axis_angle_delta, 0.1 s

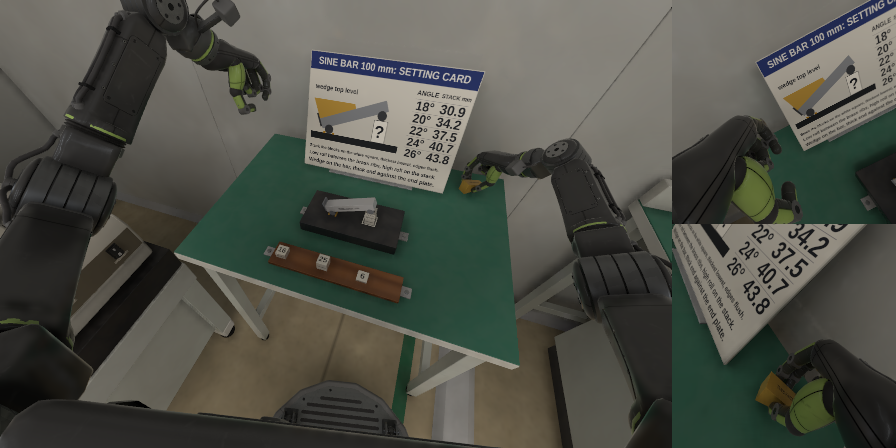R 687 -319 824, 9 21 -97, 89 43 18, 18, tips 15 29 124, 25 62 126, 6 62 125, -10 40 61, -21 40 55. L 632 218 1047, -7 -24 -97, -97 24 1, 22, tips 16 -21 107, 17 -73 107, 6 -43 74, -10 -40 66, -22 -39 60. Base. Camera 101 7 1332, 62 6 -78, 9 -100 0

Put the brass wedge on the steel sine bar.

right position: 0.1 0.0 3.3; rotation: 0.10 -1.00 0.01 0.3; gripper: 0.3; thumb: 0.3 3.0 -1.2; index: -0.3 -1.6 -0.5; middle: -0.1 -1.5 -0.7; ring: 0.0 0.1 -0.3; little: 0.0 0.0 -0.2
left position: 0.0 0.0 0.0; gripper: 2.2; thumb: 0.0 0.1 0.0; index: 0.0 0.0 0.0; middle: 0.0 0.0 0.0; ring: 0.0 0.0 -0.1; little: 0.0 0.0 0.0
base: 0.0 0.0 0.0
